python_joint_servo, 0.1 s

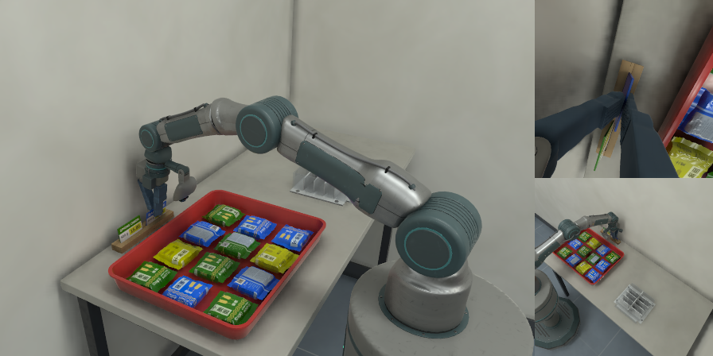R joints 3 67 46 1 58 -98, 815 -43 51, 14 1 -99, -99 -7 -14, 2. Torso joints 170. Base. Camera -74 763 770, 47 -75 -46, -84 -54 2
arm.servo_j([0.061, 1.177, 0.810, 0.022, 1.016, -1.710])
arm.gripper.move(0.002)
torso.move(0.170)
base.move(0.000, 0.000, 0.000)

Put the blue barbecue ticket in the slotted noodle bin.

arm.servo_j([0.060, 1.169, 0.815, 0.021, 1.018, -1.710])
arm.gripper.move(0.000)
